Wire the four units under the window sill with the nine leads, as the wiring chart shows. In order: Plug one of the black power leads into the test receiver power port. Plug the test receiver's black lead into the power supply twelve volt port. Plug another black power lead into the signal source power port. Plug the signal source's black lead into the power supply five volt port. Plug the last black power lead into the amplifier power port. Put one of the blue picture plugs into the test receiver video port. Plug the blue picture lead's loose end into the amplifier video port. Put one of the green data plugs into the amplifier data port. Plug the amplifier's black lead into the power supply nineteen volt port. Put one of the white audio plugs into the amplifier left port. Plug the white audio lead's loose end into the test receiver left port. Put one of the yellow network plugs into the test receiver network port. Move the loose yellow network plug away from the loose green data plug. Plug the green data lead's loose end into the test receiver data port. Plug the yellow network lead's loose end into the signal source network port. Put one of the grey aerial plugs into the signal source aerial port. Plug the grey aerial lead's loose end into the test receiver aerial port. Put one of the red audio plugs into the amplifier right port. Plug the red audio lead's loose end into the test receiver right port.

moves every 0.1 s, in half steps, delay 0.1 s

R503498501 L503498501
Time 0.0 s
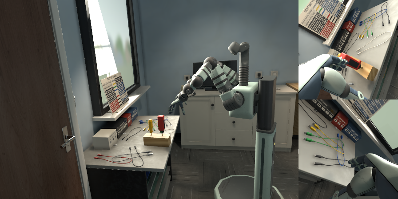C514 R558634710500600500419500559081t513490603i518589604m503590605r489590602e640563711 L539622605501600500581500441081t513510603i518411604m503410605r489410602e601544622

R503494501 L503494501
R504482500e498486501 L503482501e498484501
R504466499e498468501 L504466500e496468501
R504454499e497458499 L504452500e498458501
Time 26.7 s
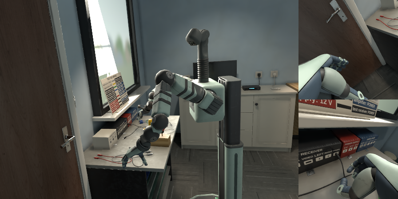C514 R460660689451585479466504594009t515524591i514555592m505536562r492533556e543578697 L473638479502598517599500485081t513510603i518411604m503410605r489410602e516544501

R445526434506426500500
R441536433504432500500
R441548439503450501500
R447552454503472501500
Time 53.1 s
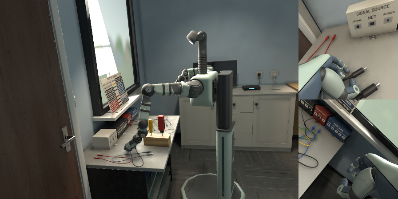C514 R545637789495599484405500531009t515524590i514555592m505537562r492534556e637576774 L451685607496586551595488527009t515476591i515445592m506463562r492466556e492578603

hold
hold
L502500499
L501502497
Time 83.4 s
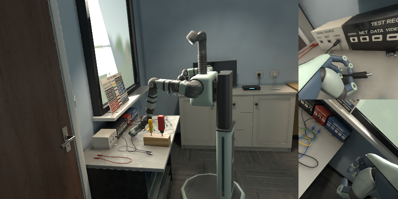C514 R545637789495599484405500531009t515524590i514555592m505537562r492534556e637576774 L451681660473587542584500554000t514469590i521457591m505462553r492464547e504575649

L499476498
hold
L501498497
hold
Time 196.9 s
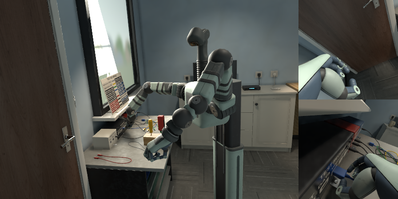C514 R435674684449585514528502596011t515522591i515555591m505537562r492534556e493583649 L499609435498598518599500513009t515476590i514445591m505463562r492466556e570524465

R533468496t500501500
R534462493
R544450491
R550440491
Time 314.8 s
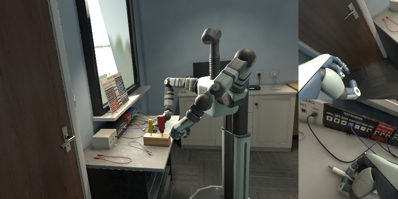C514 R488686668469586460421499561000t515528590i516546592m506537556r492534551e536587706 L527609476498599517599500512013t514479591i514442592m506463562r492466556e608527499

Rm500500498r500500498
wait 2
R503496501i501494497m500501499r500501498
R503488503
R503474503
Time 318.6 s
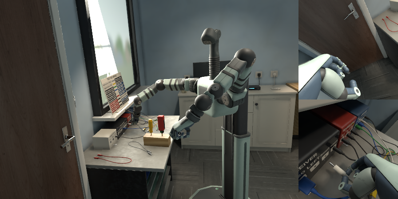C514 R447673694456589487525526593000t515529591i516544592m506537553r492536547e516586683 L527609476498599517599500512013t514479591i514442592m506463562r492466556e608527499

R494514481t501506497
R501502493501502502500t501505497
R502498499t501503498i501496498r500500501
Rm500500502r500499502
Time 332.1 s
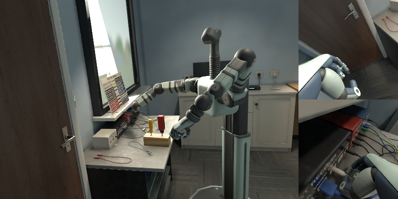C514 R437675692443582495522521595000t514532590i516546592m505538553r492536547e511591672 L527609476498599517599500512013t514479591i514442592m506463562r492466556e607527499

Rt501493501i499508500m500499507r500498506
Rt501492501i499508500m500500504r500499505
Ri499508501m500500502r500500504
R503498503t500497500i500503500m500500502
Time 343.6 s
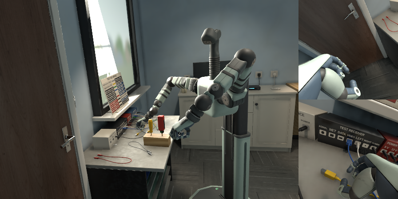C514 R463678678475587457414500551009t514524591i515555592m505537562r492534556e540586709 L527609476498599517599500512013t514479591i514442592m506463562r492466556e608527499

R492520486500488500500
R494518491
R498516494501496502500
R500514494
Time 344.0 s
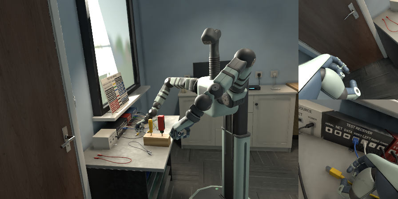C514 R461682676478587455411500545009t514524591i515555592m505537562r492534556e535587706 L527609476498599517599500512013t514479591i514442592m506463562r492466556e608527499

R502514495500500500500
R500514496
hold
R501502497
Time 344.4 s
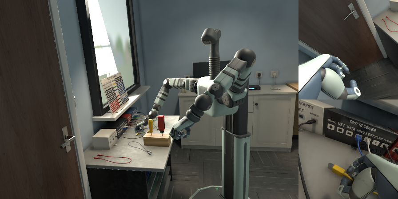C514 R461686675478587455411500545009t514524591i515555592m505537562r492534556e533589704 L527609477498599517599500512013t514479591i514442592m506463562r492466556e608527499

hold
Rt500503500i500496500
Rt500504500i500494500
Rt500504500
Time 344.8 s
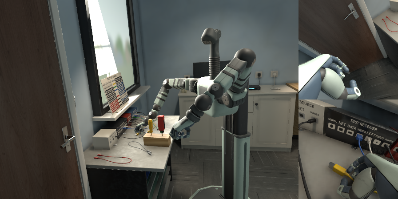C514 R461686675478587455411500545008t514525591i515554592m505537562r492534556e533589703 L527609476498599517599500512013t514479591i514442592m506463562r492466556e608527499

Ri501494500
Ri501494500
Rt500501499i501494499
Rt500498499i500498499
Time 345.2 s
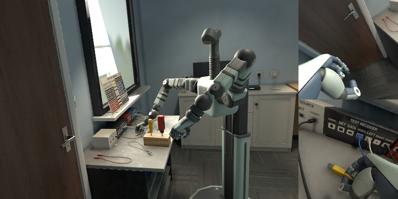C514 R461686675478587455411500545000t514528591i516546593m505537562r492534556e533589703 L527609476498599517599500512013t514479591i514442592m506463562r492466556e608527499

Rt501503499i501496498r500500499
Rt501506498i501494497m500500497r500500497
Rt501505498i501496498
Rt500503499
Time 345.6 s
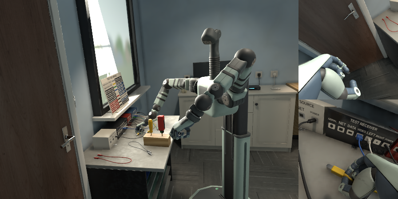C514 R461686675478587455411500545000t515529591i516544592m505537561r492534554e533589703 L527609476498599517599500512013t514479591i514442592m506463562r492466556e608527499

Rm500500497r500500498
Rr500500498
hold
hold
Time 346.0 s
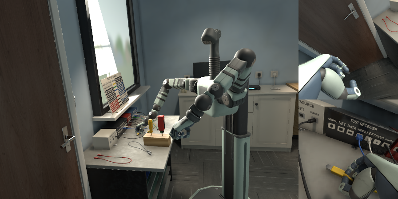C514 R461686675478587455411500545000t514529591i516544592m505537557r492534551e533589703 L527609476498599517599500512013t514479591i514442592m506463562r492466556e608527499

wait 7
Ri500498499r500501500
Rt500501499i499502499m500500502r500500502
Rt500498500i499507500m500500504r500500504
Rt500497500i498509500m500500502r500499504
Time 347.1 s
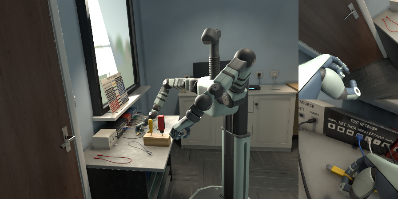C514 R461686675478587455411500545000t514529590i516545591m505537558r492534552e533589703 L527609476498599517599500512013t514479591i514442592m506463562r492466556e608527499

Rt500497500i499508500m500500502
Ri499504500m500500502
Ri500501500
hold
hold
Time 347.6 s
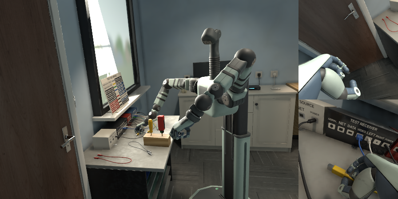C514 R461686675478587455411500545007t514526590i515554592m506537562r492534555e533589703 L527609476498599517599500512013t514479591i514442592m506463562r492466556e608527499

R501494502
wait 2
R502498499t500501500i500499500
Rt500505500i500495500
hold
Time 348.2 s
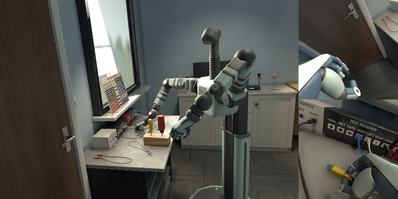C514 R461685675478587455411500545006t514526590i515553592m506537562r492534555e533589704 L527609476498599517599500512013t514479591i514442592m506463562r492466556e608527499

Ri500495500
Ri501495500
Rt500502500i500495500
Rt500499499i500499499
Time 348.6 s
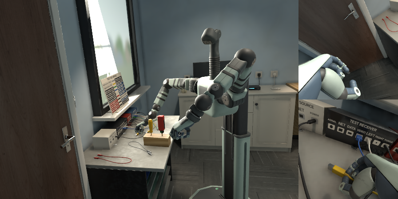C514 R461685675478587455411500545000t514530590i515548592m506537562r492534555e533589704 L527609476498599517599500512013t514479591i514442592m506463562r492466556e608527499

Rt501503498i501496497m500500499r500500499
Rt501506497i501494496m500500497r500500497
hold
Rm500500497
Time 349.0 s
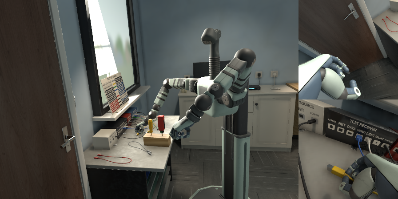C514 R461685675478587455411500545000t514531590i516546591m506537561r492534554e533589704 L527609476498599517599500512013t514479591i514442592m506463562r492466556e608527499

Rm500500497r500500498
Rr500500498
Rm500500497r500500498
hold
Rm500500498r500500498
hold
Rm500501498r500501498
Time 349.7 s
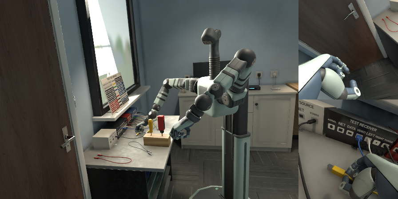C514 R461685675478587455411500545000t514531590i516545591m506537554r492534548e533589704 L527609476498599517599500512013t514479591i514442592m506463562r492466556e608527499

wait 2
R502492499
R502484499t501506497i501494497r500501499
R501478497500504500500
R501472491500508500500
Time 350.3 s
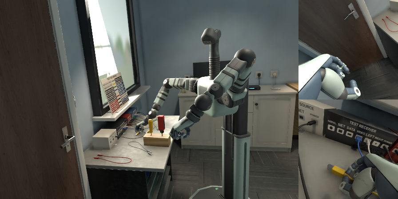C514 R461684675478587455411500545000t514531590i516545591m506538553r492535548e534588704 L527609476498599517599500512013t514479591i514442592m506463562r492466556e608527499

R500468485500510500500r500501499
R499464481500514500500
R498464484500514500500
R499468486500512500500
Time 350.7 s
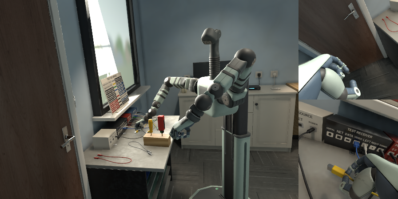C514 R460676671474587457415500553000t515531590i516545591m506538553r492536546e536584706 L527609476498599517599500512013t514479591i514442592m506463562r492466556e608527499

R501482491
R501494497500502500500
R502498499
hold
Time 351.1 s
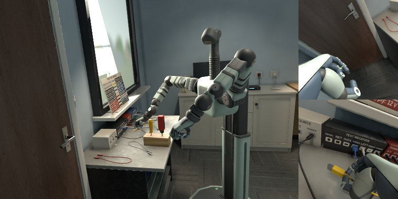C514 R460673670472587459418500557000t515531590i516545591m506538553r492536546e536584706 L527609476498599517599500512013t514479591i514442592m506463562r492466556e608527499

R502498499499502498500
R499498498495512487500
R496498500488524475500
R494496500482534466500
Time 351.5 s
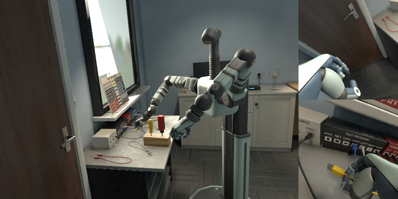C514 R460673670474587458420505560000t515531590i516545591m506538553r492536546e535583705 L527609477498599517599500512013t514479591i514442592m506463562r492466556e608527499

R493498499475540460500
R491498499471542460500
R492500501468542463500
R492500501463542467500
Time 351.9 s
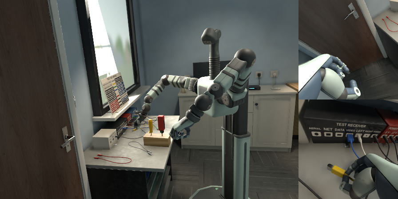C514 R458673669485583446450541576000t515531590i516545591m506538553r492536546e526580697 L527609476498599517599500512013t514479591i514442592m506463562r492466556e608527499

R492500501458542471500
R491500499456542477500
R493500499456542481500
R493500499454542486500
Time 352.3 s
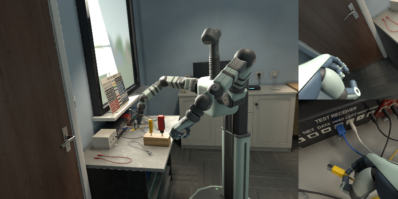C514 R455673669480565427486572568000t515531590i516545591m506538553r492536546e525583696 L527609476498599517599500512013t514479591i514442592m506463562r492466556e608527499

R492502497451542491500
R491504495449542497500
R491504495449544503500
R489504494451544507500
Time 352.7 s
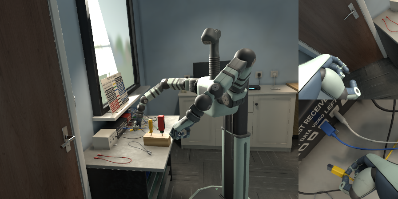C514 R453673667461541418507590542000t515531590i516545591m506538553r492536546e528588699 L527609476498599517599500512013t514479591i514442592m506463562r492466556e608527499

R486502491452542510500
R473500485460534514500
R458498480473526513500
R453500480486514508500
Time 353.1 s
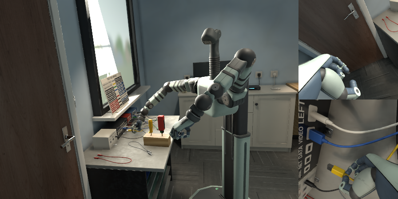C514 R447673666435510425508600506000t515531590i516545591m506538553r492536546e533597703 L527609477498599517599500512013t514479591i514442592m506463562r492466556e608527499

R458502482
R476500488
hold
hold
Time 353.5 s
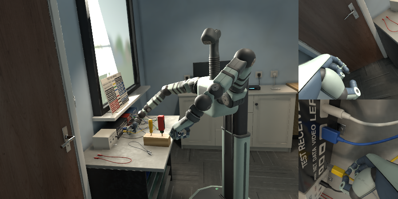C514 R438673662430503428505600500000t515531590i516545591m506538553r492536546e529601697 L527609476498599517599500512013t514479591i514442592m506463562r492466556e608527499

hold
hold
hold
R495500504497498499500
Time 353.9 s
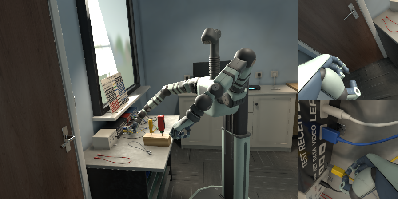C514 R439673663430503428504600500000t515531590i516545591m506538553r492536546e529601697 L527609477498599517599500512013t514479591i514442592m506463562r492466556e608527499

R490502508493496499500
R488502507
R489500504
R494498500
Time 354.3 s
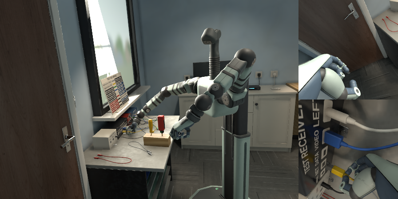C514 R436674664432501427505600497000t515531590i516545591m506538553r492536546e527604694 L527609477498599517599500512013t514479591i514442592m506463562r492466556e608527499

hold
hold
hold
R500496500
R496496501
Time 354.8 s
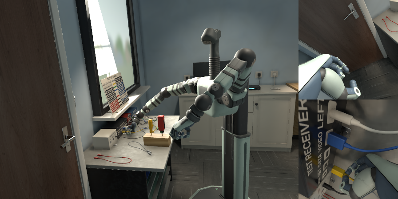C514 R435674664432501427505600497000t515531590i516545591m506538553r492536546e527605694 L527609477498599517599500512013t514479591i514442592m506463562r492466556e608527499

R494498502
R496498501501502502500
R496498501
R495498504
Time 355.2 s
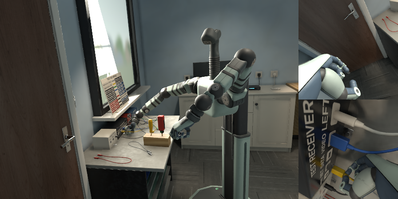C514 R434673664431501427505600497000t515531590i516545591m506538553r492536546e526605693 L527609476498599517599500512013t514479591i514442592m506463562r492466556e608527499

R496498501
hold
hold
hold
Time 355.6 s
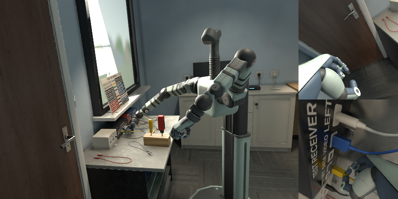C514 R433673665431501428505600497000t514531590i516545591m506538553r492536546e526606692 L527609476498599517599500512013t514479591i514442592m506463562r492466556e608527499

R504496500
R508496499
R508498499
hold
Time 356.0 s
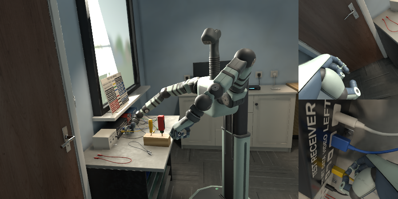C514 R434673664431501428505600497000t514531590i516545591m506538553r492536546e526605693 L527609476498599517599500512013t514479591i514442592m506463562r492466556e608527499

R504498499
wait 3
R502498499
R500498500
R498500501500502500500
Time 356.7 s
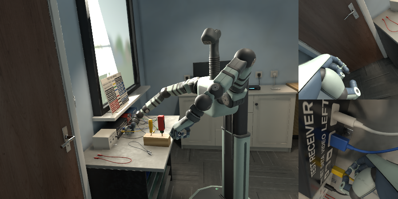C514 R434673664431501428504600497000t514531590i516545591m506538553r492536546e526605693 L527609476498599517599500512013t514479591i514442592m506463562r492466556e608527499

R496500500
hold
R500498500501502502500
hold
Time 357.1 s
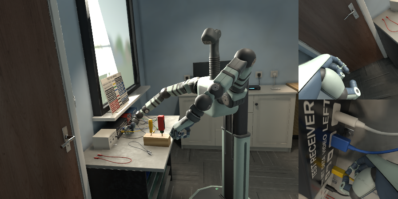C514 R434674664431501428505600497000t514531590i516545591m506538553r492536546e526606692 L527609476498599517599500512013t514479591i514442592m506463562r492466556e608527499

hold
R499498503t501507497i501493497
R497496503499500498500t502509496i502491495
R493496503
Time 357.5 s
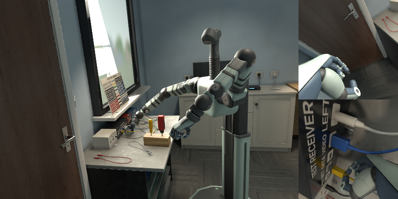C514 R433674664430501429504600497000t514531590i516545591m506538553r492536546e526606692 L527609476498599517599500512013t514479591i514442592m506463562r492466556e608527499

R490496502
R488496503
R487494505
R486492508
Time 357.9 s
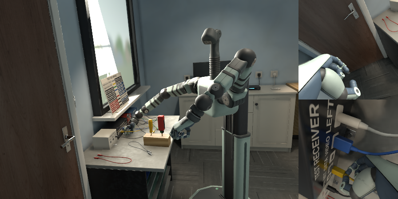C514 R432674665430502428505600497000t514531590i516545591m506538553r492536546e524607690 L527609476498599517599500512013t514479591i514442592m506463562r492466556e608527499

R483490507
R480490508499500503500
R481492507
R480488510
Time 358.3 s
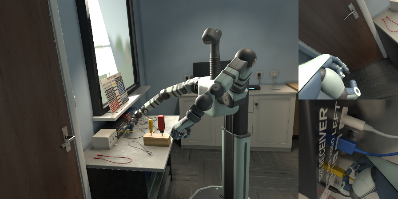C514 R431673665431501428506600496000t514531590i516545591m506538553r492536546e523608687 L527609476498599517599500512013t514479591i514442592m506463562r492466556e608527499

hold
R480488510
hold
hold
